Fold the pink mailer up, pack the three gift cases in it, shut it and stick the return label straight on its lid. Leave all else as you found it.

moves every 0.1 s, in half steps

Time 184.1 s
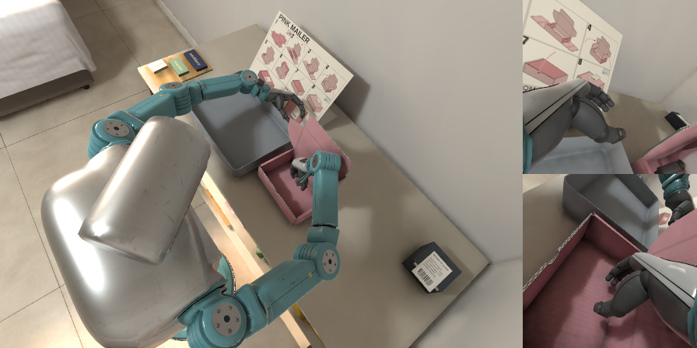C563 R555732356509597476465526590048t515515625i521578626m504578625e552683277 L552710414549531419416493446049t515485625i521421626m504421626e447683404

R504530503
hold
hold
hold
hold
R508508501500502500500
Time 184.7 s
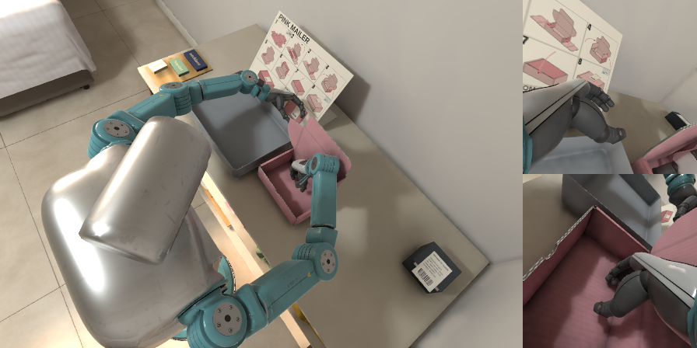C563 R556734356510597476465526590048t515515625i521578626m504578625e551684277 L552710414549531419416493446049t515485625i521421626m504421626e447683404

R514516503500504500500 L501500494500500498500
R510522502 L511498476503500494500
R506520501 L519496455503500492500
R504520499 L516496444503502492500
Ri500503500 L506498446503502492500
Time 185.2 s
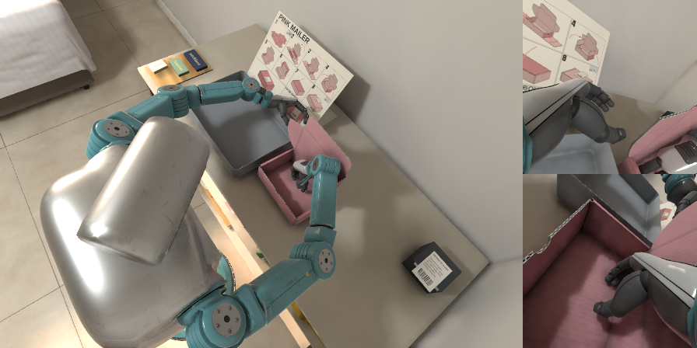C563 R557736357508597477466524591046t515515625i522575625m504576625e550685278 L554709405550531419415499447049t515485625i521421626m504421626e445685403

R505518495i499505501 L488502455e462506509
Rm500503501 L473502458
Ri499507501 L474502455
Rm500504501 L485500448t501499500i500504500m500503500
Ri499508501 L498502443t501497500i500506500m500505500
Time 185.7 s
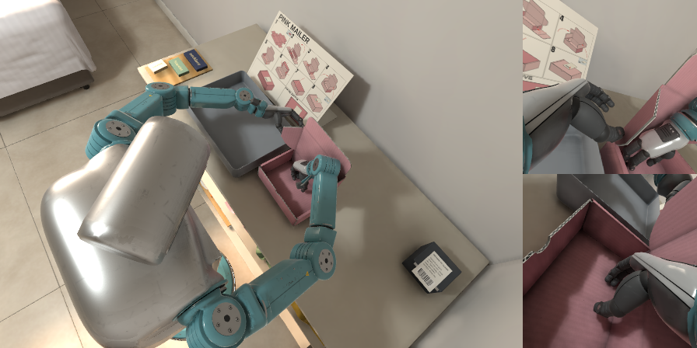C563 R557736357508597478466524591045t515515625i521574625m504576625e550685277 L549709393551531420416501446043t514481624i521423626m504422626e435686406

Ri499509501m500505501 L511502439t501495500i500508500m500508500
Ri499510501 L520502449t501492500
Ri499510501m500505501 L522500459t501497500i500506500m500506500
Ri499511501 L522502467t501497500i500505500m500505500
Rm500505501 L522502469t501495500i500506500m500507500
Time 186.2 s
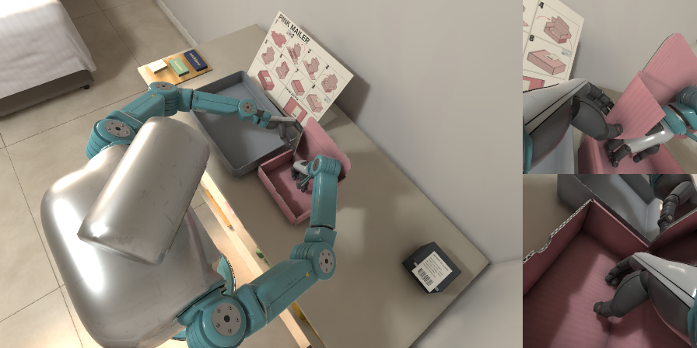C563 R557736357508597478466524591047t515515625i521576625m504577625e550685277 L552709382551531419415500447029t514476624i521432626m504431626e437686406

Ri498511501 L523502474t501502501i500506500
Ri498512501 L520500477i500506500m500506500
Ri498512501 L520502481t501503500i500506500m500506500
Ri498513501 L517502485i500502500m500506500
Rm500504502 L512502492m500503499
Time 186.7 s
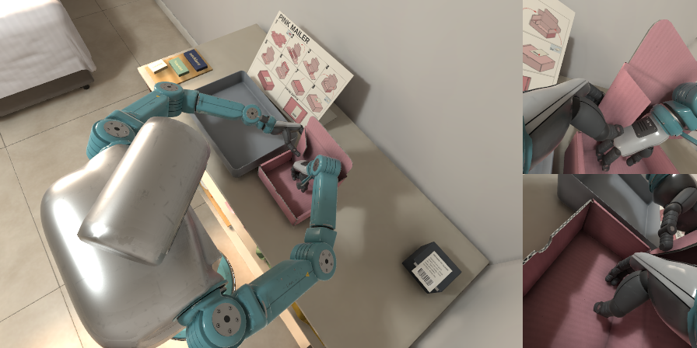C563 R557736357508597478466524591047t515515625i521576625m504579625e550685277 L557709376551531419415501447023t514478624i521439626m504440626e441685405

L509502498t502485497i500508497m500503498
Ri498514501 Lt503474493i499516494m501506497
L506502503t504467488i499520491m501509495
Ri499514500 Lt503476491i499517492m501508496
Ri499514500 Lt502481493i499518492m500509496
Li498518492
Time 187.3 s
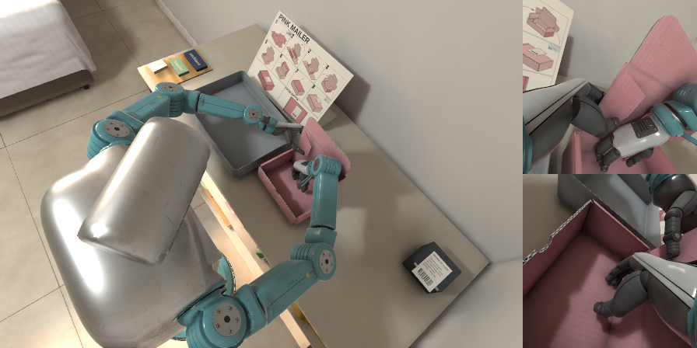C563 R557736357508597478466524591048t515515625i520578626m504579626e550685277 L557710376551531419415500447004t516463622i522445624m505444623e442685405

Lt502480492i498519492m500509496
L502502502t502478491i500519491m500510496
Ri500513500m499503500
hold
Ri500513499
Rm499502500
L500504502t501488496i501511496m501505498
Ri500513500m499501501 L497504504t499500500i500501500m500501500
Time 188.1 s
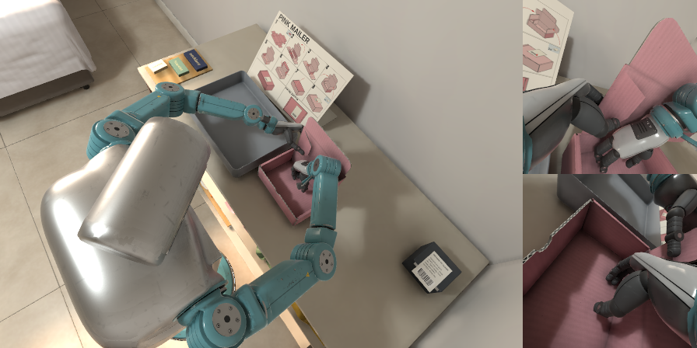C563 R557736357508597478466524591049t515515625i521579625m504580625e550685277 L558709376551530419415501447003t514464623i518446624m503446624e442685405

L493504505t500501500i500499500m500499500
Rm500500501 L490504508t500502500i500499500m500499500
Ri501513501 L487504516t500499500i500502499m500501499
L481504525t500499500i500502499m500502499
L478502533t500505500i500495499m500494499e477498506
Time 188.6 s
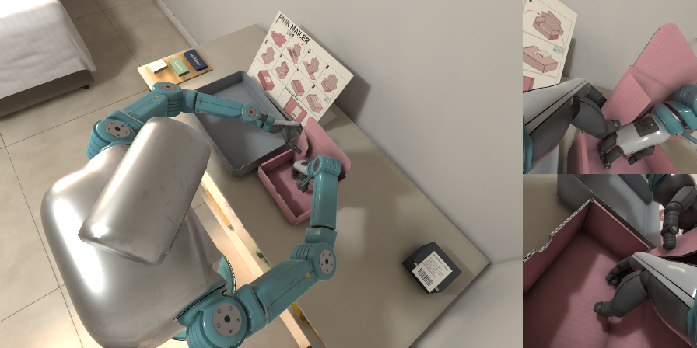C563 R558736357508597478466523591049t515515625i521578625m504579625e550685277 L555709379551531419415501447012t514468623i518441626m502441626e439686405

R501520496494502499500m500500501 L474502540t501513500i501487499m500490499e475498505
R497500493 L471502549t501507500i501493499m501492498
R490466490m500499501 L465502557t501509501i502491500m501491500
R482432489i500510500m500499500 L459500559506500503500t501504501i502496501
R476410485i500494500m500499499e525468488 L453496558515500509500t500508501i502491501m501491501
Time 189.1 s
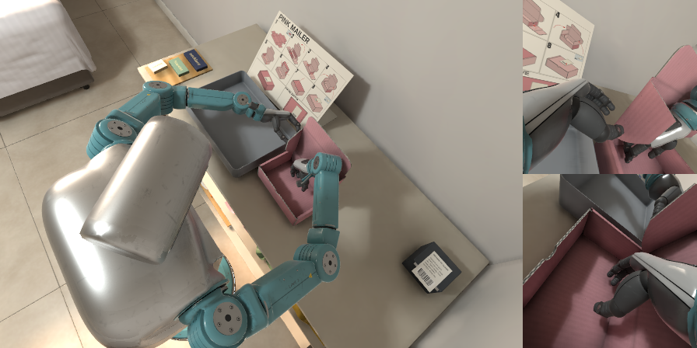C563 R556729355509597476467525591055t515515625i522591626m504579626e552683276 L546710392551532420415500447035t515479624i520430625m503429625e431685407

R473418481500504500500i500489500e523472484 L451494556522500514500t500507500i501491500m501491500
R476436477501510504500i500489500 L451494554527500517500t500505500i501493500m501493500
R479454472502518509500 L446492559531500520500t500501500i500498500m500498500
R482474466506526511500 L439490564533500520500t500505500i500494500m500495500
R484488465508532512500 L434490571533498520500t500510500i500489500m500489500e455442512
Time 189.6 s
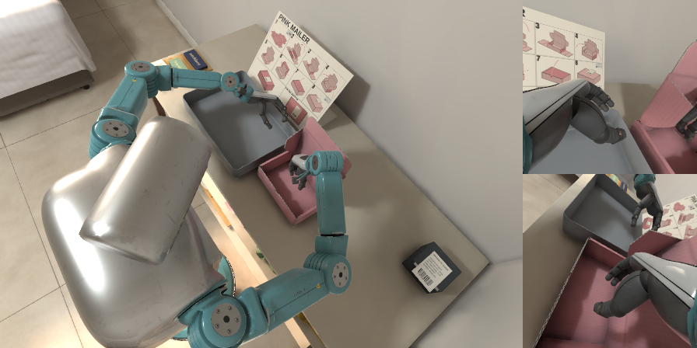C563 R550713348502598478478521595049t515515625i521579626m504578625e557681268 L532709407544558431416501446050t515486624i521421625m504421625e420671412

R485494463508534514500 L429490574531498522500t500512500i500488500m500488500e456446508
R485492463508534514500 L427488576531498522500e458454505
R485492463508534514500 L427488576531498522500
R486492463508534514500 L429488576531498520500
R489494461508534514500 L429490576529498520500
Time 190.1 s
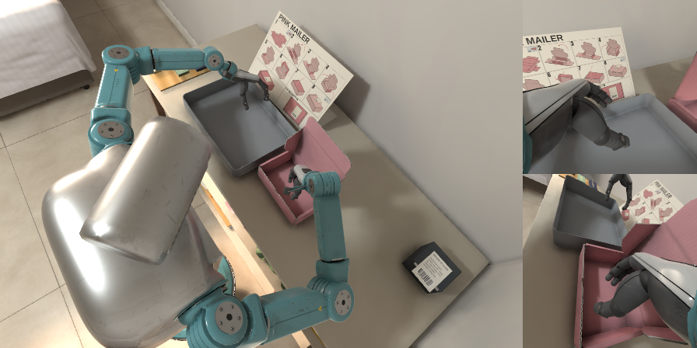C563 R545711339485598488506513599049t515515625i521579626m504578625e559687254 L512707428532582452417500445074t515498624i521409625m504409625e409660413

R493494460508534514500 L429492576529498520500
R500494457510532512500 L427494578527498519500
R506494454512532512500 L427496578525498519500
R515494450512532514500 L429500576523498517500
R520494449512530514500 L429502576523498517500
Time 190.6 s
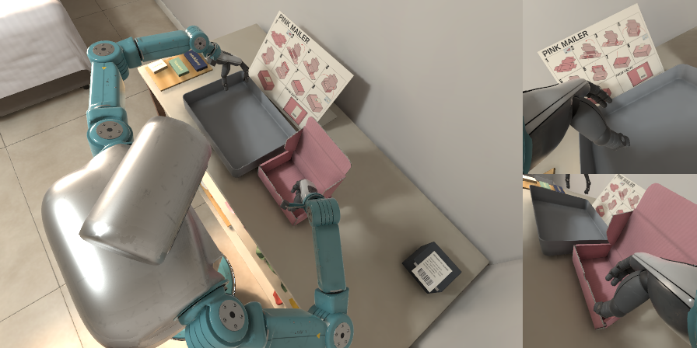C563 R545709329473596503532506594049t515515625i521579626m504578625e557691236 L495706447519594472418500443074t515498624i521409625m504409625e402657412

R522494447514530515500 L429504576522500514500
R524496447514530515500 L427504578520500514500
R524496447514530515500 L427504578520498514500
R526496446512528512500t500494500i500505500m500506500 L429504578522498514500e498490502
R531494441511526508500 L427506578522498514500
